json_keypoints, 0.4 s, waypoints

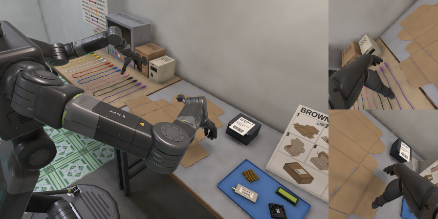R 522 -375 877, -18 2 -98, 97 -14 -18, 96, tips 15 -12 123, 21 106 124, 4 106 125, -13 107 122, -28 104 102. L 566 153 966, -12 2 -99, -99 10 12, 96, tips 15 12 123, 21 -106 124, 4 -106 125, -13 -107 122, -28 -104 102. Base. Camera -87 -734 1555, 57 54 -61, 72 -69 6
{"right": {"points": [542.7, -377.9, 995.0, 465.0, -367.3, 887.2, 578.0, -383.5, 866.6], "thumb": [15.0, -12.1, 123.1], "index": [21.1, 105.7, 124.2], "middle": [4.0, 106.4, 125.3], "ring": [-12.5, 106.8, 121.6], "little": [-28.2, 104.4, 102.2]}, "left": {"points": [580.4, 151.4, 1085.2, 508.5, 159.0, 973.2, 623.1, 147.9, 959.0], "thumb": [15.1, 12.0, 123.1], "index": [21.1, -105.7, 124.2], "middle": [4.0, -106.2, 125.3], "ring": [-12.5, -106.9, 121.5], "little": [-28.1, -104.4, 102.2]}, "base": [0.0, 0.0, 0.000]}

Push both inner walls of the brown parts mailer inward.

{"right": {"points": [542.7, -378.3, 994.9, 465.0, -367.7, 887.1, 578.0, -383.9, 866.5], "thumb": [14.9, -12.0, 123.1], "index": [21.1, 105.6, 124.3], "middle": [3.9, 106.3, 125.3], "ring": [-12.6, 106.7, 121.6], "little": [-28.2, 104.3, 102.2]}, "left": {"points": [604.6, 60.9, 994.6, 527.5, 72.8, 886.5, 640.6, 56.3, 866.4]}, "base": [0.1, 0.0, 0.000]}
